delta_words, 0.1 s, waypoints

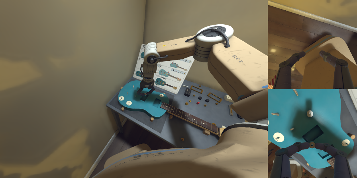R 82 498 382, 1 100 0, 95 -1 32, 12, tips 0 -15 129, 0 14 130. L -320 913 -165, 0 100 0, 22 0 98, 40, tips 0 28 146, 0 -28 147. Base. Head -20 49. Camera 1343, 0 75 66, 100 0 0

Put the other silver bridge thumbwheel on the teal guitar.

R left 62 down 5 away 8 ccw 13 close 12t500513492i500481488 L right 0 open 1t500500500i500500500 E501500
